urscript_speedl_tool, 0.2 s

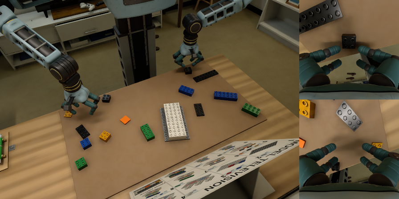R -293 622 494, 1 100 0, -100 1 8, 54, tips 19 -35 118, 19 35 118, -19 35 118, -19 -35 118. L 156 648 783, 0 100 0, -99 0 -12, 33, tips 19 25 109, 19 -25 109, -19 -25 109, -19 25 109. Base. Camera 682, -4 75 66, 100 5 0

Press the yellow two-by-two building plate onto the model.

speedl(in_tool([-0.025, 0.219, 0.018, -0.04, 0.01, 0.10]), a=5) # right
rq_move(131) # right
set_thumb([0.000, 0.000, 0.000]) # right
set_index([0.000, 0.000, 0.000]) # right
set_middle([0.000, 0.000, 0.000]) # right
set_ring([0.000, 0.000, 0.000]) # right
speedl(in_tool([0.000, 0.000, 0.000, 0.00, 0.00, 0.00]), a=5) # left
rq_move(181) # left
set_thumb([0.000, 0.000, 0.000]) # left
set_index([0.000, 0.000, 0.000]) # left
set_middle([0.000, 0.000, 0.000]) # left
set_ring([0.000, 0.000, 0.000]) # left
set_base([0.000, 0.000, 0.00])
